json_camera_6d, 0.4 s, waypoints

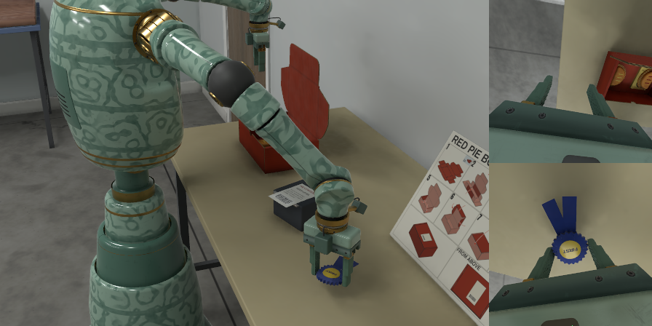R 185 238 1359, 4 91 42, 80 23 -55, 65. L 52 -344 2222, 2 90 43, 20 42 -88, 67. Base. Camera 1638, -2 -90 -43
{"right": {"position": [0.185, 0.238, 1.359], "rotation": [0.597, -0.359, 0.717, 0.801, 0.227, -0.554], "gripper": 0.065}, "left": {"position": [0.052, -0.344, 2.222], "rotation": [0.979, -0.103, 0.177, 0.204, 0.421, -0.884], "gripper": 0.067}, "base": [0.000, 0.000, 0.000]}

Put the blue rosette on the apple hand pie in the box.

{"right": {"position": [0.150, 0.126, 1.455], "rotation": [0.651, -0.344, 0.677, 0.759, 0.254, -0.600], "gripper": 0.063}, "left": {"position": [0.051, -0.344, 2.222], "rotation": [0.979, -0.103, 0.177, 0.204, 0.421, -0.884], "gripper": 0.067}, "base": [0.000, 0.000, 0.000]}
